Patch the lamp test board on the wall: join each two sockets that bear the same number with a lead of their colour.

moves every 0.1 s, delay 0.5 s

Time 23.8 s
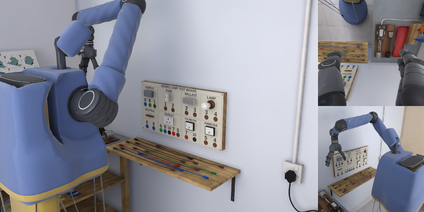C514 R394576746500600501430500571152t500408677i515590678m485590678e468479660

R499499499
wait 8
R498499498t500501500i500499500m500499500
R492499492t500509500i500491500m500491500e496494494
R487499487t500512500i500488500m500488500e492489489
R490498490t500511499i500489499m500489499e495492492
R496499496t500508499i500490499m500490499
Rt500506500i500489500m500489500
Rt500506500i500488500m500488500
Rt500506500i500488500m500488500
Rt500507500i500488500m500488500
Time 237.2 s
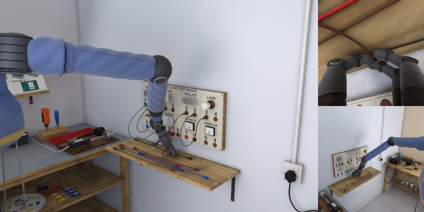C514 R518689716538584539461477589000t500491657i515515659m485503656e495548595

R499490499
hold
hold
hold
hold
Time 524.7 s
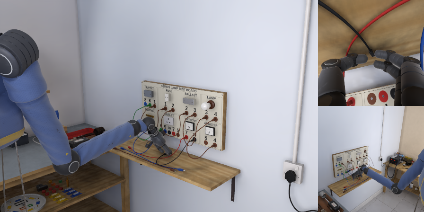C514 R506687714537581546447478582015t500480659i515518660m485518660e392650591

hold
hold
hold
R499498499
R499503501499502500500
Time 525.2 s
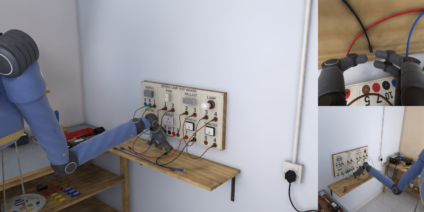C514 R503681711526582551431478569015t500480659i515518660m485518660e389650592

R501512506496506499500
R502517507495507499500
R503516504e510497501
R501511502
R499506501
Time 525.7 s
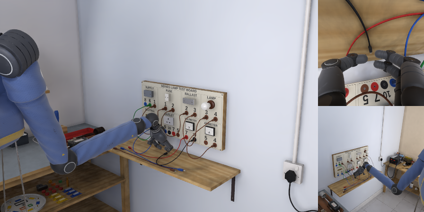C514 R503681711525582552430479568015t500480659i515518660m485518660e388649593

R498502500
R499500499
hold
hold
hold
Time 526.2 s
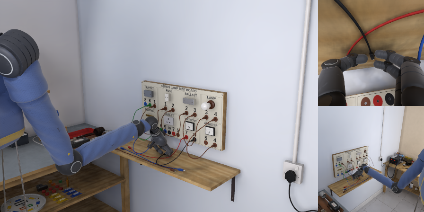C514 R505689713529584546435483574015t500480659i515518660m485518660e394649590

R498499500t500501499
R498500501
hold
Ri500501501
Ri500501502
Rt500500501
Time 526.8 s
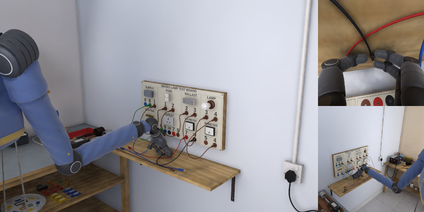C514 R505690713529584546435483574015t500480659i515518660m485518660e394649590

hold
R500499500t500499501i500502502
R501498501
R501498502
R501498501i500502502
R500500500
R499502499
hold
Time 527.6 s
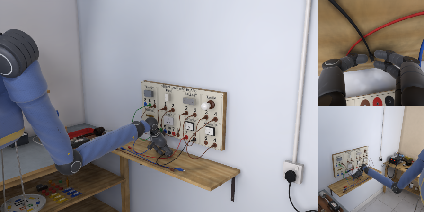C514 R505690714529584546435483574014t500481659i515517659m485518660e394649591

hold
Rt500506500i500495501m500495500
Ri500495500
Ri500495500m500495500
Rt500504500i500494500m500495500
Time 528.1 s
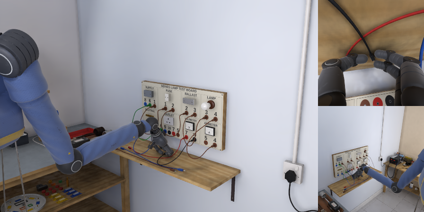C514 R505690714529584546435482574015t500480659i515518660m485518660e395649591

Rt500504500m500495500
Ri500495500m500495499
Rt500501498i500498499m500498499
Rt500506495i500494497m500496497
Rt500510492i500490495m500493495
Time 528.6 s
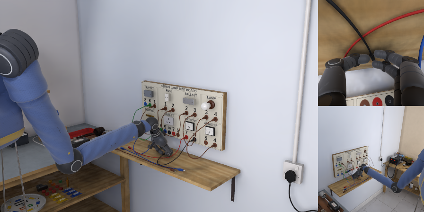C514 R505690715529584546435482574007t500486659i515516660m485513660e395649592

Rt500511492i500488495m500492495
Rt500511493
Ri500487495
R498498499i500486494m500497499
R498493498
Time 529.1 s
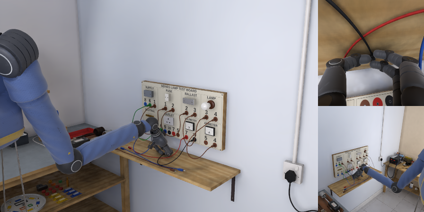C514 R505690715529584546435482574000t500488658i515515659m485506658e395649592

R496484496
R492475493t500507496i500487493m500499500
R492478492t500505498i500491496m500501502
R495488496m500501501
hold
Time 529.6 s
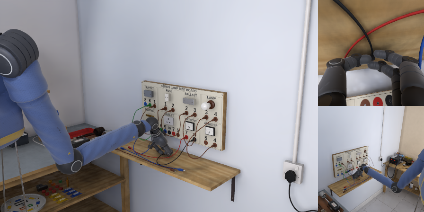C514 R505690714529584546435482574000t500490657i515516661m485502656e395649591

hold
R500499499
hold
hold
R499498499
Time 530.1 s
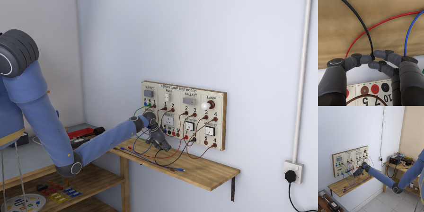C514 R503682712529584546435483574000t500490658i515515662m485503658e395650588

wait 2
R499498499
hold
R500498500t500506496i500490495m500499500
R504494504503501502500t500507495i500489494m500498499
R509490508507501504500t500508495e488488529
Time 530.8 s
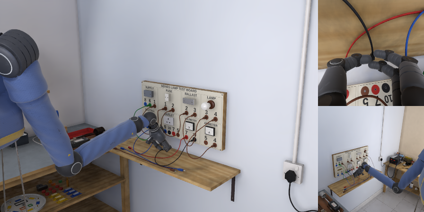C514 R503682712529584546435483574000t500490658i515516662m485504658e395650588

R510489510508501505500e487484534
R508490510507501504500i500488494m500497499e492484530
R505493506504501502500i500489494m500498499
hold
R499498498
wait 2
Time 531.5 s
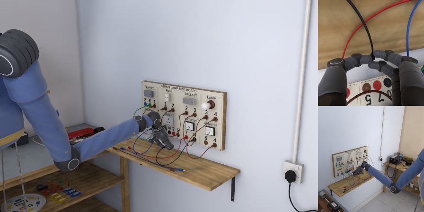C514 R507679715525582552437473573000t500490658i515516662m485503657e391646598

hold
R498499500
hold
R499498500
R499498500
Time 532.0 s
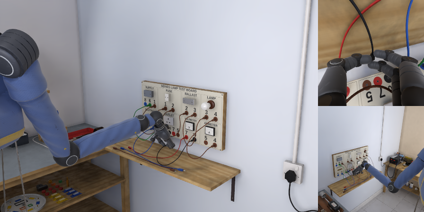C514 R508678717524580555438469572000t500490658i515516662m485503657e389644602

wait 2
R495484507500498499500
R492469514499497499500
R490464517499497499500
R492467516499497498500t500509495i500488494m500498499
R497478512t500508495i500489494
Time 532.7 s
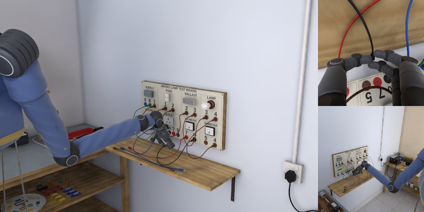C514 R508678717524580555438469572000t500490658i515516662m485503657e389644602

R503491508
R505498505t500508495i500487494
R504498504t500510494i500486493m500496498
R503498503t500512492i500484491m500495497
R503497503t500514491i500483490m500493496
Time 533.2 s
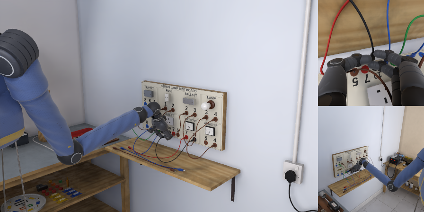C514 R504665724524580555434472570000t500490658i515516662m485503657e394643603

R502497503t500515490i500481489m500492496
R502497502t500516489i500479488m500491495
hold
Rt500516489
R500498501
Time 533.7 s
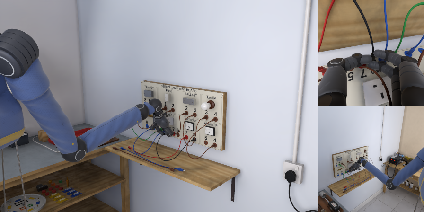C514 R507663727523580555434472569000t500491658i515516663m485502657e397640605

hold
hold
R499498500
R500498501t500518487i500477486m500490494
R502498503
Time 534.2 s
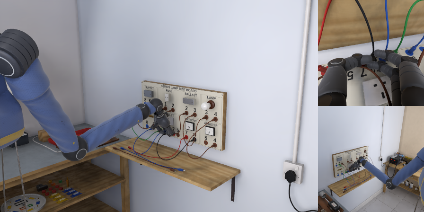C514 R508663728523580555434472569000t500492658i515516663m485501657e398639606

R504497505t500519487e505492510
R507497507e506491511
R507497509e509491509
R507497508e510493507
R506497507e508494506
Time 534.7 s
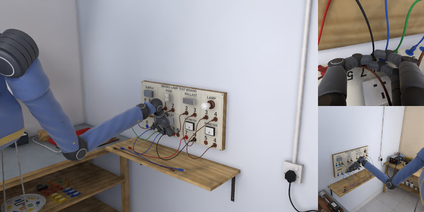C514 R508663728523580555434472569000t500492658i515516663m485501657e398639606

Re507494506
hold
hold
hold
R507496509
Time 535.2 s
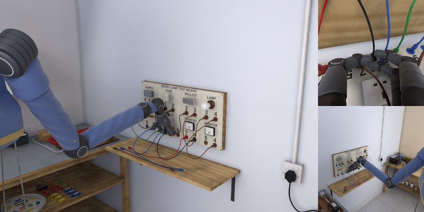C514 R509663730523581555433472569000t500492657i515517663m485500657e399637609

R508495510
hold
hold
hold
hold
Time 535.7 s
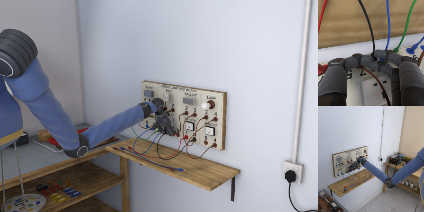C514 R509663730522581555433472569000t500492657i515517663m485500657e399637609

Re512497499
Re518500494
R506498508501501500500e520500492
Re520500493
Re520499493
Re521498494
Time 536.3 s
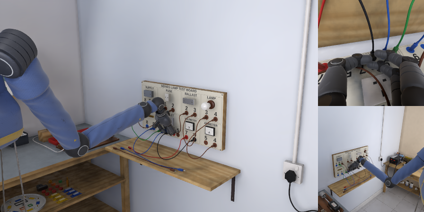C514 R510662731523581555433472569000t500492658i515517662m485500657e400637610

R503499506t500516488i500478489m500493495
R500498501t500506494i500487493m500503499e506500497
R497499499503503501500t500494500i500497498m500514503
R496500498507508502500t500489501i500501498m500516503
R495501497509512503500t500489502i500502499m500518504
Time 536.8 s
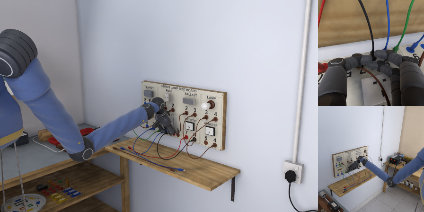C514 R510662731523581555433472569000t500492658i515517662m485500657e407640603

R495500496510513503500t500493501i500503500m500515503
R496499496510512503500t500498500m500512502
R497500497510512503500
R498501499511513503500t500501500m500505501
R499501499511513502500m500503501
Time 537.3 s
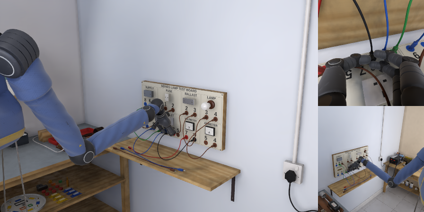C514 R510663731525578558437468571003t500486657i515516660m485508658e406642599

R500500498510513503500m500501501e480501504
R500500499510513503500m500499500
R500500501508510503500m500498500
R501499500504505502500i500500501
Rm500498500
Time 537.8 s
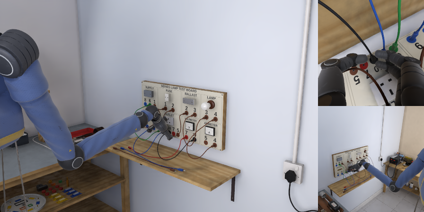C514 R508665729534568565457450575018t500480658i515519660m485523660e394647596

hold
Rm500498501
R499498500
Rt500504500i500495500m500501500
Rm500501500
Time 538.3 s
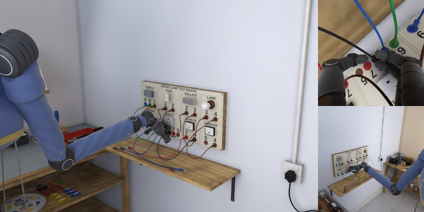C514 R508666729543560567472438573017t500480658i515518659m485521660e385647597

Rt500504500i500495500
Rt500503500i500495500m500501500
Rt500503500i500495500
Rt500503500i500494500
Rt500504500i500499499
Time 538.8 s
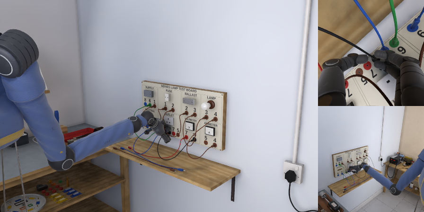C514 R509665729543560567472438573012t500483658i515516660m485519660e385647597

R500499500
Rt500504500
Rt500501498i500496498m500498499
R500498501
R501497503m500497499
R502497504
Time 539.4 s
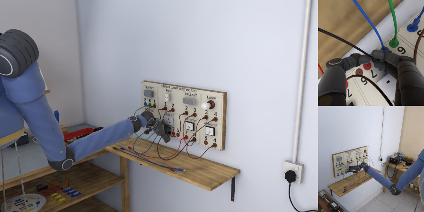C514 R509666729543560567473438573005t500487658i515510661m485519660e385647597

R504497505i500497499
R505496507
R506496508
R507496508499501501500
hold
R508497507
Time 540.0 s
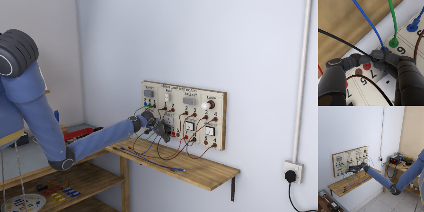C514 R509665730543560567472438573003t500488657i515509660m485517659e385647597

hold
hold
R503497503t500503501i500500501
R499498500t500499501i500504501m500504502
R499499498t500495502i500508502m500504503
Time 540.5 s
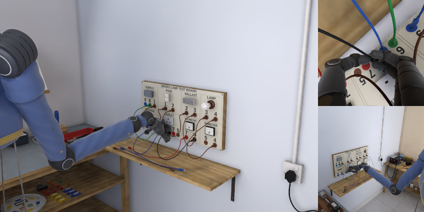C514 R509665730544559568471437573001t500487656i515508658m485513657e385647597

R499500497t500493502i500509502
Ri500509501m500504503
R500499499i500507501
Rm500503502
hold
hold
